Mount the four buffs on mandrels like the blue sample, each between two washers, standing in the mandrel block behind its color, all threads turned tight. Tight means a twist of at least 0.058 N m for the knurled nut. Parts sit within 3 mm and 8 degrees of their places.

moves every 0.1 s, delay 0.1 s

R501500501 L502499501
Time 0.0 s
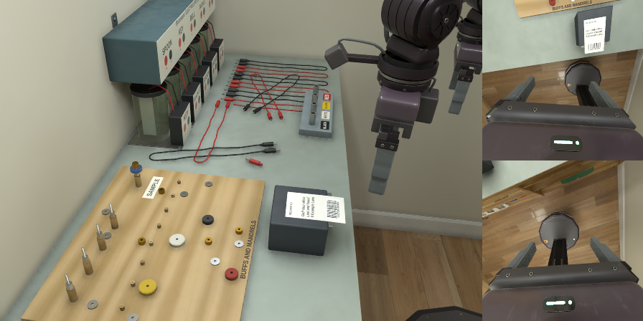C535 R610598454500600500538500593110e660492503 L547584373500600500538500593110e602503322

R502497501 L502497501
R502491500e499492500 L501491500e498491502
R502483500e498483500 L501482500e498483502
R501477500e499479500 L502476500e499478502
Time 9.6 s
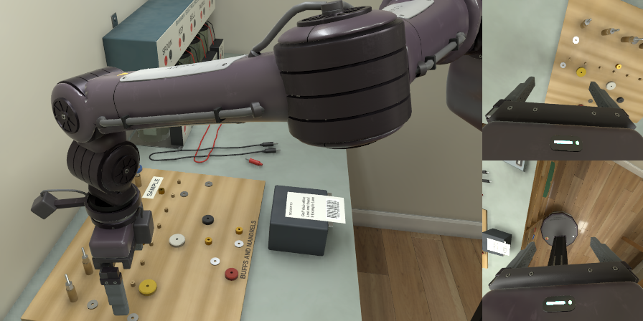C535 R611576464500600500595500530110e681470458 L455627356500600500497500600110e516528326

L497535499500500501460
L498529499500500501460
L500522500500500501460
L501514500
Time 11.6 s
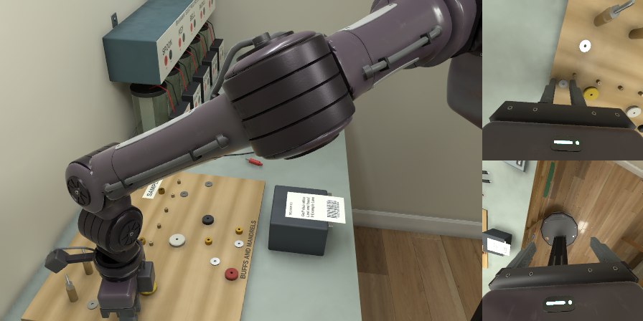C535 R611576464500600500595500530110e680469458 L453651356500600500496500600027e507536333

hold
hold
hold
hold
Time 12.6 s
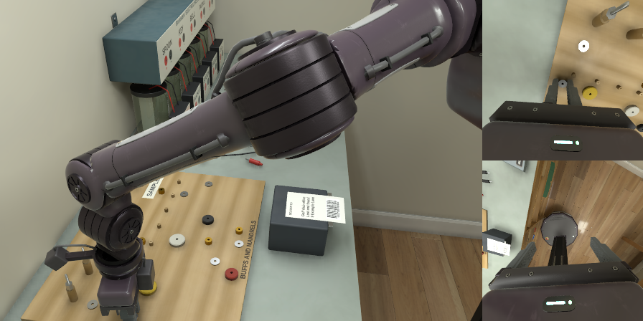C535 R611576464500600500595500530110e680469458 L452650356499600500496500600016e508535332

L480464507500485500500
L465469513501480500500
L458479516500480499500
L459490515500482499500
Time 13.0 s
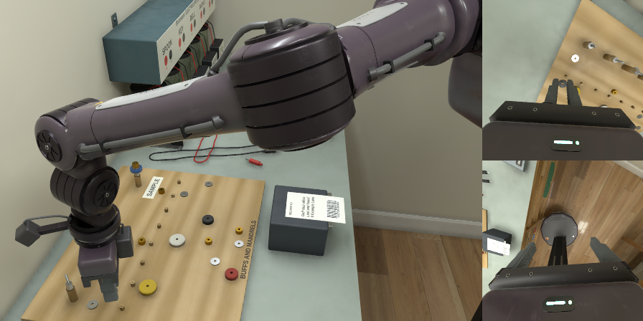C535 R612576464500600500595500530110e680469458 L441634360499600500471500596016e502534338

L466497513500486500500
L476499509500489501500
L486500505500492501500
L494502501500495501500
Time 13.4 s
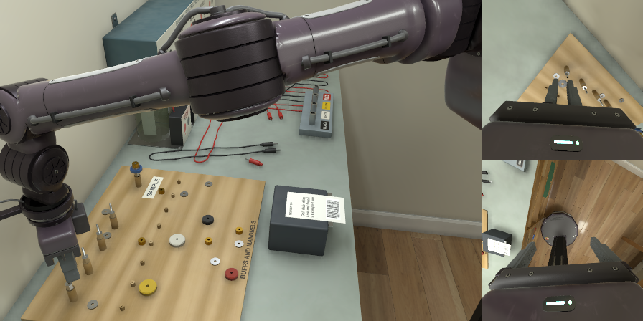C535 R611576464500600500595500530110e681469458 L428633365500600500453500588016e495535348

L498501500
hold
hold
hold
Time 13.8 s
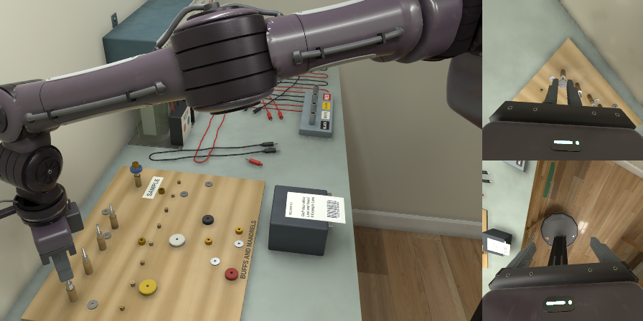C535 R611576464500600500595500530110e681469458 L425634366500600500449500586016e493536351

hold
hold
L502499499
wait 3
L501500499
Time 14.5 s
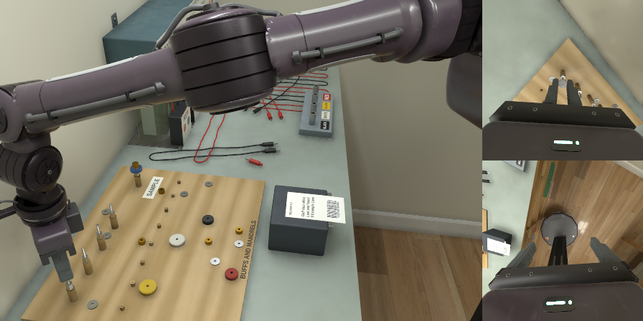C535 R611576464500600500595500530110e681469458 L425634366500600500450500586016e493536351

hold
L502501499
L502502500
L502502500
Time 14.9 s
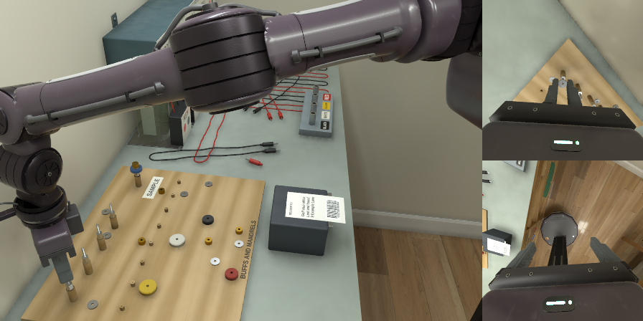C535 R611576464500600500595500530110e681469458 L425635365500600500450500586016e493536351

L501501499
L501502499
L502504499
L502504500
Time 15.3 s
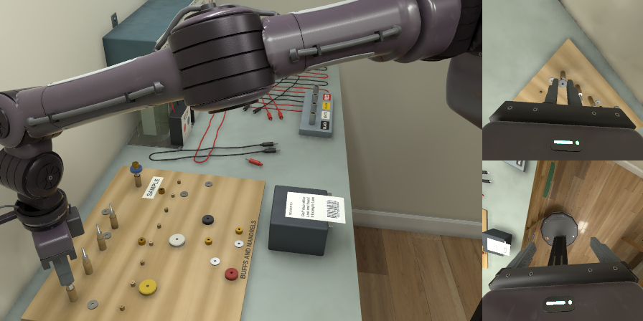C535 R611576464500600500595500530110e681469458 L425636366500600500450500586016e492536352

L502504500
L502504499
L501504499
L501504500
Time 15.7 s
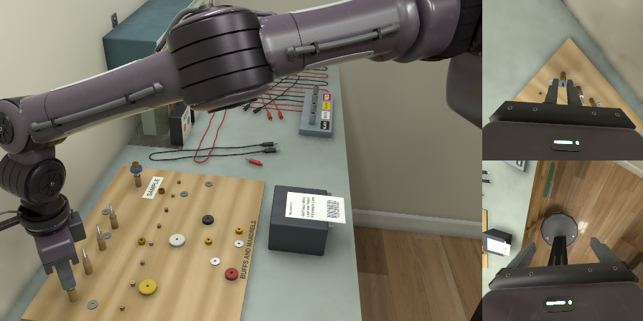C535 R611576464500600500595500530110e681469458 L425639366500600500450500586016e492536353

L502504500
L502502500
L501500500500500500518
L501499499
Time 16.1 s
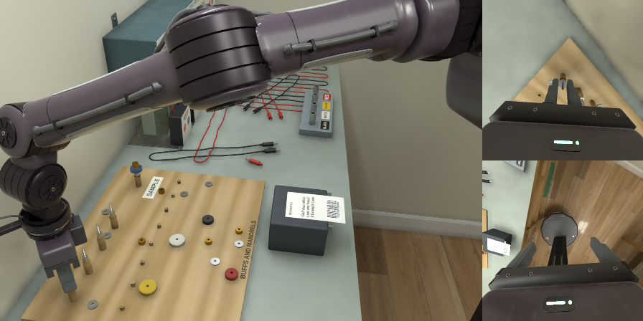C535 R611576464500600500595500530110e681469458 L425641366500600500450500586016e492536354

L502499499
hold
hold
hold
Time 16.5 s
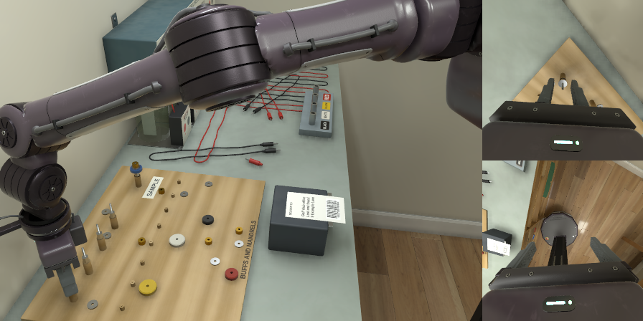C535 R611576464500600500595500530110e681469458 L425641366500600500450500586034e491536354

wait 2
L502493499
L502487500
L503482500500501500500
L505479503500503500500
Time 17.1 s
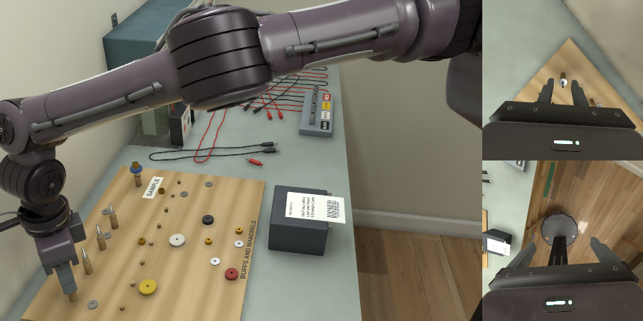C535 R611576464500600500595500530110e681469458 L425638366500600500449500586034e492536353

L515482511500506500500
L526488521500510500500
L535492529500514500500e512501482
L542495535500517500500e511503484
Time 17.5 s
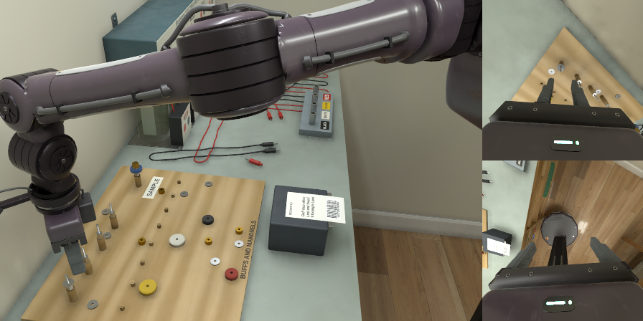C535 R611576464500600500595500530110e681469458 L431631371500600500458500591034e496535346

L545498539500518500500e509502489
L547501539500518500500e503501495
L547504540500518499500e501500500
L546506539501518499500e496501505
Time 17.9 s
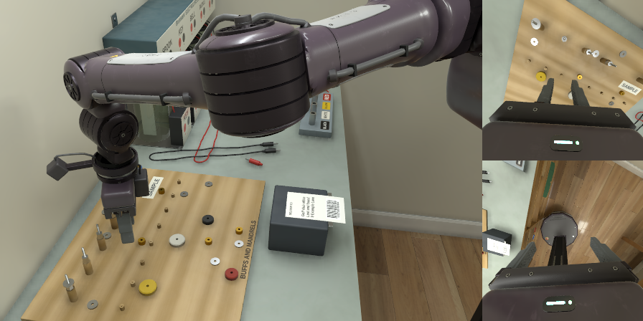C535 R611576464500600500595500530110e681469458 L450631388499600499484500599034e500535340

L545509538501518499500e493499509
L543511535500518500500e490501514
L538512532500516500500
L532514526500513500500
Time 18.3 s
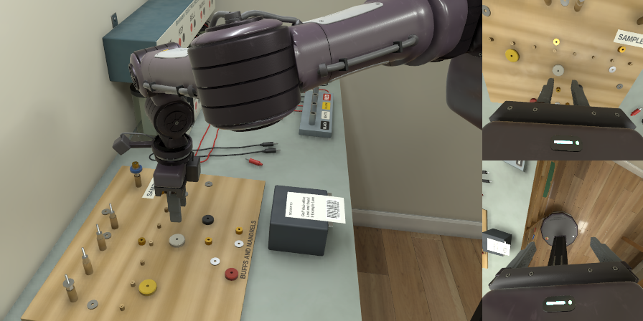C535 R611576464500600500595500530110e681469458 L469635405499600500512500599034e497536344

L523516518500510500500
L515516512501508499500
L509513506501506499500
L504508502
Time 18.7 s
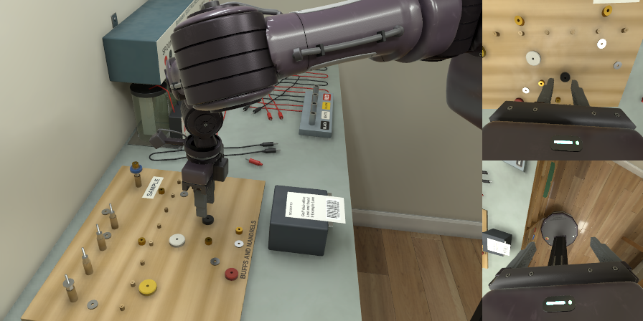C535 R611576464500600500595500530110e681469458 L480642414500600500528500596034e492535352

L502503500500501500500
hold
hold
L501504500
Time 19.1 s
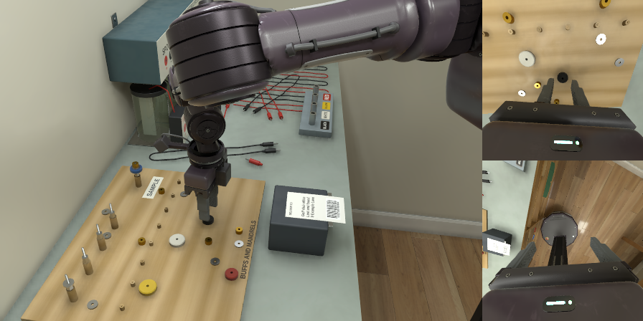C535 R611576464500600500595500530110e681469458 L481645415500600500531500595034e492535353

L501510500
L501513499
L501512499
L501509500
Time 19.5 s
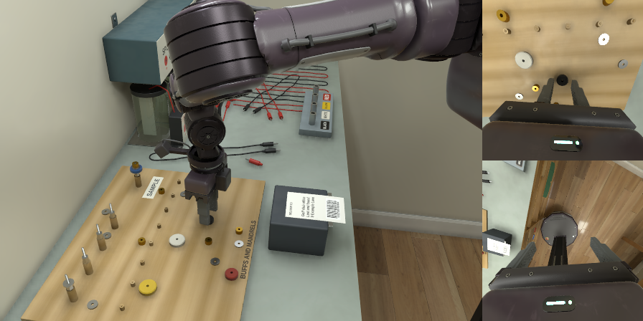C535 R611576464500600500595500530110e681469458 L481649415500600500531500595034e490535356

L502505500
L502502499
hold
hold
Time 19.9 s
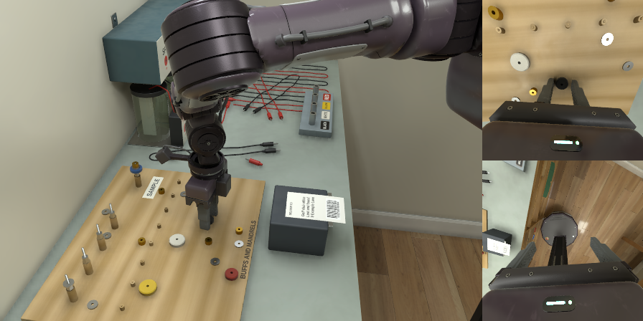C535 R611576464500600500595500530110e681469458 L481651415500600500531500595034e490536358

L501500499500500500466
hold
hold
hold
hold
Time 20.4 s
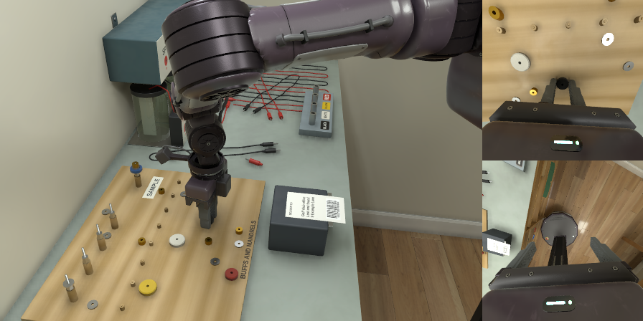C535 R611576464500600500595500530110e680469458 L481651415500600500531500595024e490536358

L502500500
hold
hold
L502494499
L501487499
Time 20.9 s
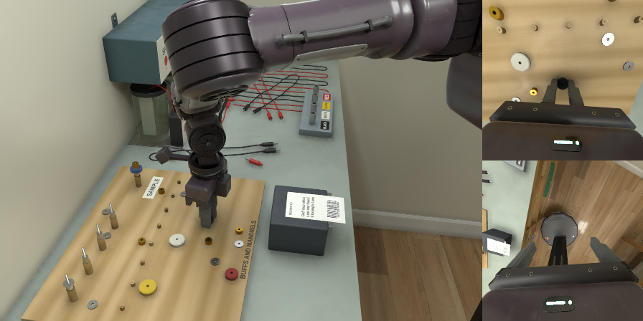C535 R611576464500600500595500530110e681469458 L481651415500600500531500595021e490536358

L496478495500497500500
L490471489500492500500e511501478
L478472478500487500500e514502474
L465477468500484500500e515501475
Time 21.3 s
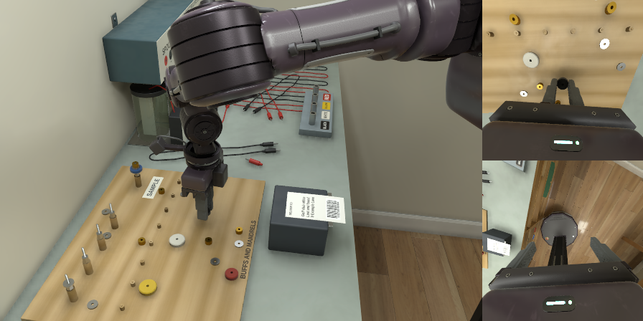C535 R611576464500600500595500530110e681469458 L478643413500600500525500597021e493535351

L458482461500482500500e513499480
L456486460500481500500e508500488
L455489459499481501500e504500494
L455491459499481501500e502500498
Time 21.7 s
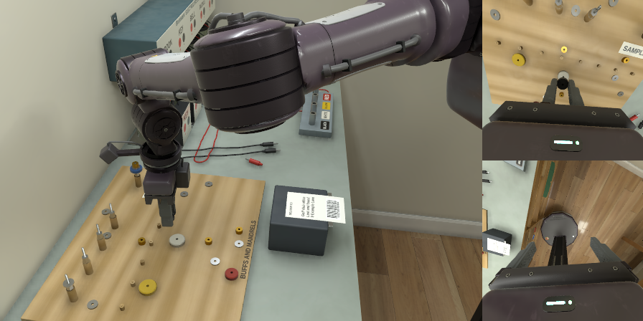C535 R611576464500600500595500530110e680469458 L461634397501600501499499600021e499536341

L455494459500481501500e497501503
L457496460500481500500
L461497464500483500500
L466499469500486501500
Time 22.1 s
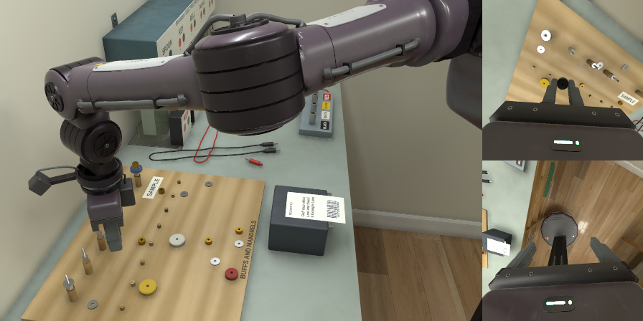C535 R611576464500600500595500530110e681470458 L440632379501600500469500595021e498536342

L474502475499489501500
L481503481499491501500
L488503488500494501500
L494503493500497501500
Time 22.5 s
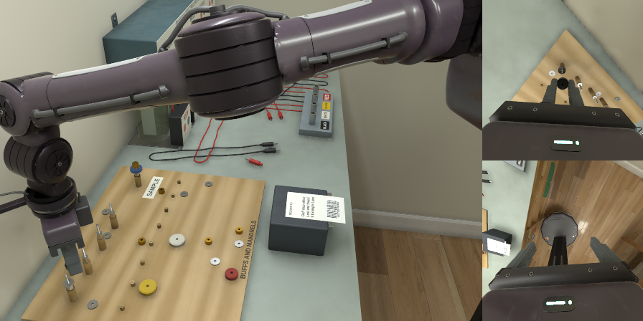C535 R611576464500600500595500530110e681469458 L428633368500600500452500588021e494535349

hold
L501500498500499500500
hold
hold
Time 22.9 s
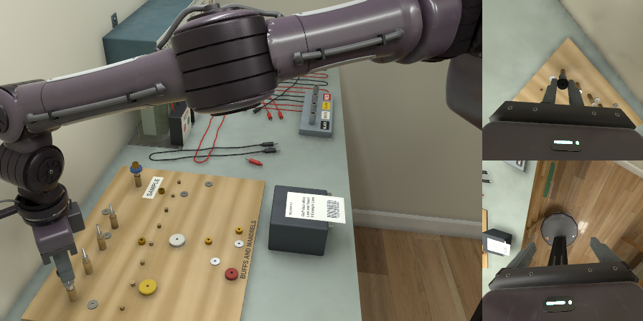C535 R611576464500600500595500530110e681469458 L426634366500600500449500586021e493536351

hold
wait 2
L501500500
L501501500
L502501500
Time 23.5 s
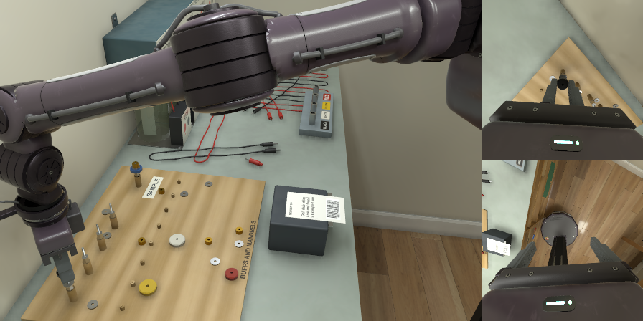C535 R611576464500600500595500530110e681469458 L426634366500600500449500586021e493536351

L502501499
L502502499
L502502500
L501503500
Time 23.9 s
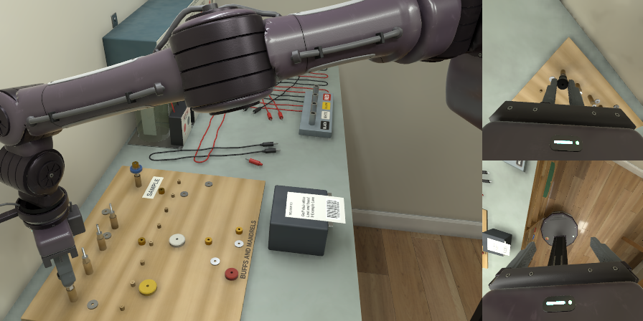C535 R611576464500600500595500530110e681469458 L426636366500600500449500586021e493536351

L501504499
L502504499
L502504499
L501504499
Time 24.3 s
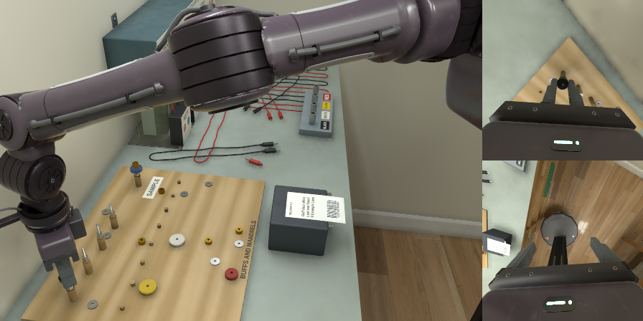C535 R611576464500600500595500530110e681469458 L426638366500600500449500586021e492536352

L501504499
L501503500
L502501500500500500512
hold
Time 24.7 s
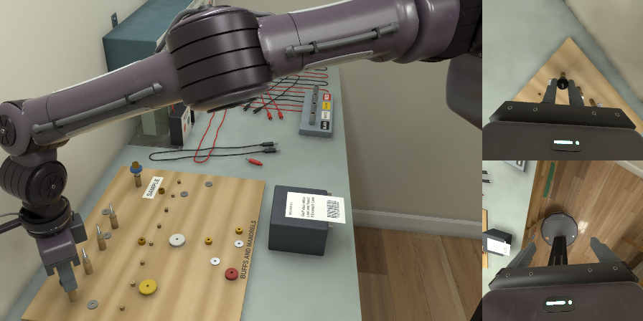C535 R611576464500600500595500530110e681469458 L426640366500600500449500586021e492536353

L502499499
hold
hold
hold
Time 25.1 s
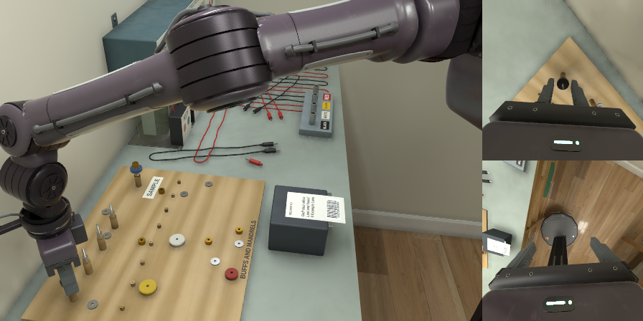C535 R611576464500600500595500530110e681469458 L426640366500600500449500586033e492536353

L502495500
L502490500
L502485499
L503483498500502500500
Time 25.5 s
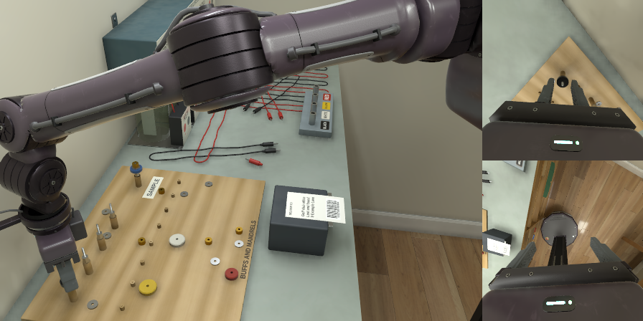C535 R611576464500600500595500530110e681469458 L426638366500600500449500586033e492536352

L509486496500506500500
L516490495500510500493
L518495493500512500500e511500482
Re497499501 L517499494500511500500e510501485
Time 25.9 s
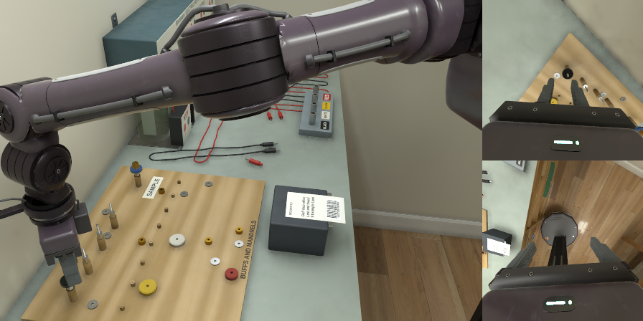C535 R611576464500600500595500530110e681469458 L430633365500600500459500591033e496535346

L513501496500508500500
L507502498501505500500
L503502499500502500500
hold
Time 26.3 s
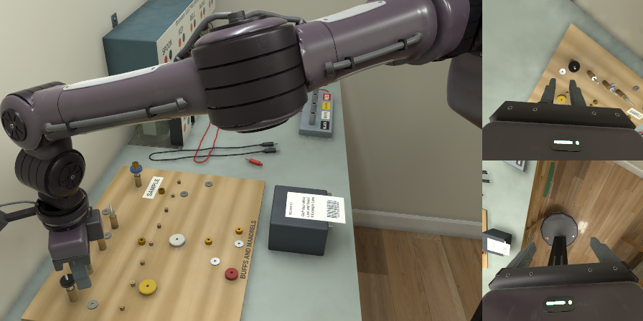C535 R611576464500600500595500530110e680469458 L434633363500600500469500595026e499535341

hold
hold
L502499499
hold
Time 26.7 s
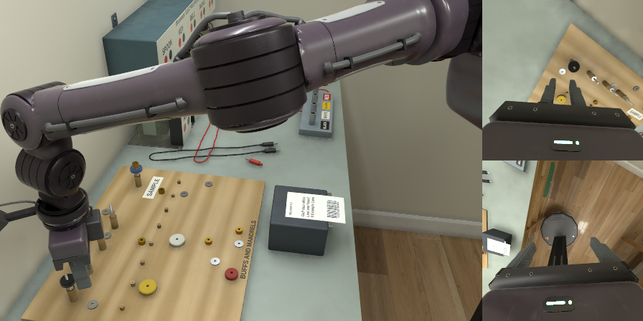C535 R611576464500600500595500530110e681469458 L434634363500600500469500595026e499535341

hold
hold
L502503499
L502509499
L501518499
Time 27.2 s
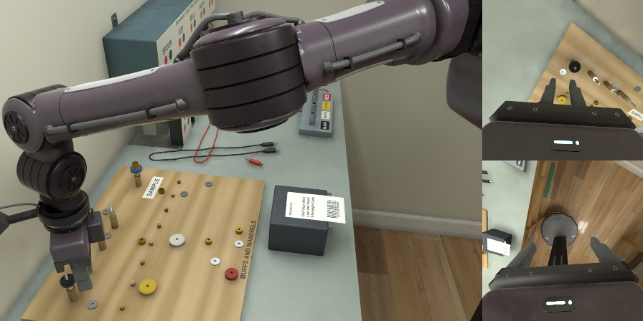C535 R611576464500600500595500530110e681469458 L435636363500600500469500595026e499535342

L501524499
L501524499
L501522500
L502518500
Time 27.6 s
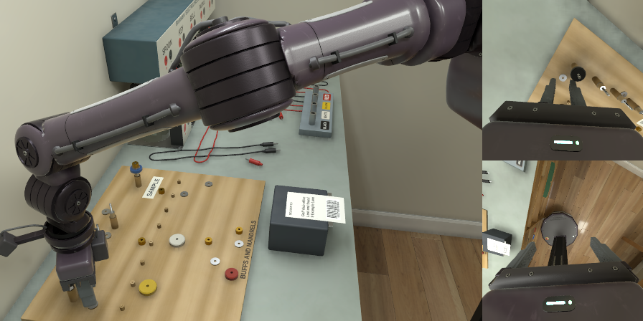C535 R611576464500600500595500530110e681469458 L434646363500600500469500595026e497537345

L502513499
L502508499
L502504499
hold
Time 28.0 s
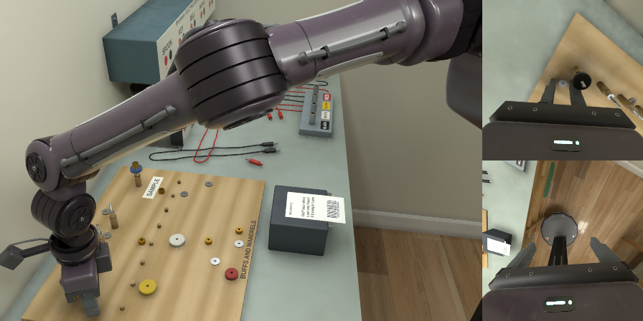C535 R611576464500600500595500530110e681469458 L435651363500600500469500595026e495538348

hold
hold
L501500500500500500473
hold
hold
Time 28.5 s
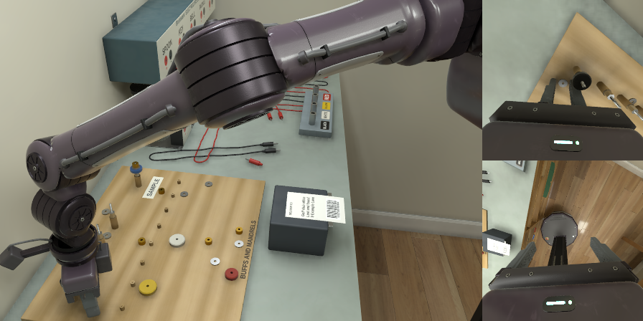C535 R611576464500600500595500530110e680469458 L435651363500600500469500595026e494538348

hold
hold
hold
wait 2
L501496499
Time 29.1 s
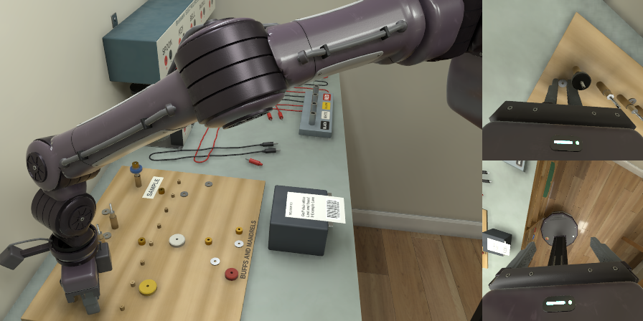C535 R611576464500600500595500530110e680469458 L435651363500600500469500595016e494538349

L502490499
L502479499
L502470499
L502466499
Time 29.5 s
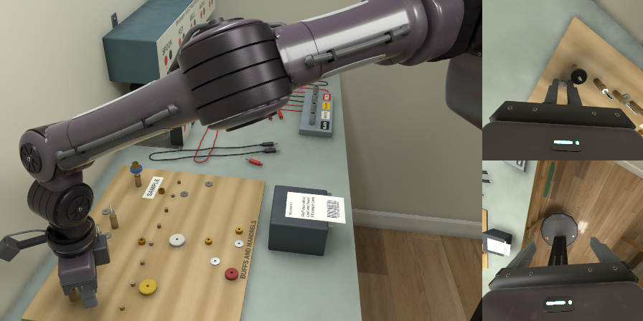C535 R611576464500600500595500530110e681469458 L434645363500600500469500595016e496537346

L501467500500499500500
L495475502501495500500
L488484504500490500500
L483494506500488500500
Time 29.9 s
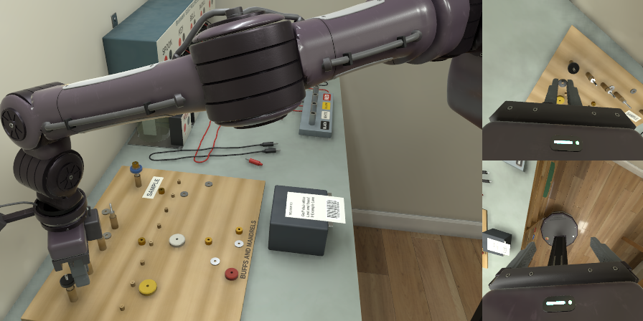C535 R611576464500600500595500530110e681469458 L433633363500600500464500593016e499534342

L483501507500489500500
L489504504500492500500
L495503502500495500500
L499500500
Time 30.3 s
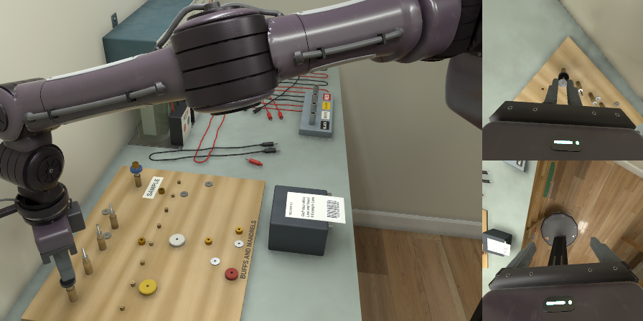C535 R611576464500600500595500530110e681469458 L426634366500600500451500587016e493535350

L501499499
hold
hold
hold
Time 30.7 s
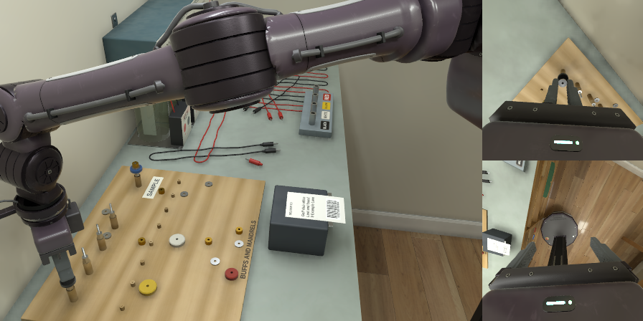C535 R611576464500600500595500530110e681469458 L426634366500600500450500587016e493535351

hold
L502499499
L502500499
L502501499
